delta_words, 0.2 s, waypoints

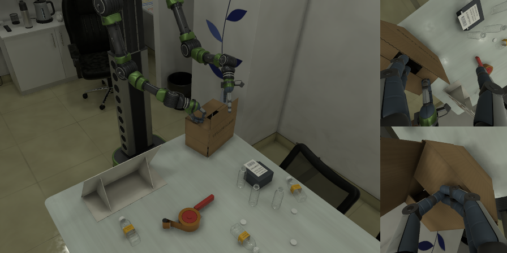R 93 1155 1518, 51 86 9, -85 52 -7, 0, tips 0 -7 144, 12 1 145, -12 1 144. L 234 1019 1478, 5 98 -21, -1 -21 -98, 126, tips 0 75 146, 12 -74 146, -12 -74 147. Base. Camera 2131, 1 62 78, 100 -2 0

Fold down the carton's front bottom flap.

R down 4 away 1 tipaway 0t500501500i500503501m500503501 L right 3 up 5 near 13 tipnear 2 ccw 6 tipleft 3t500500500i500500500m500500500 B500500500
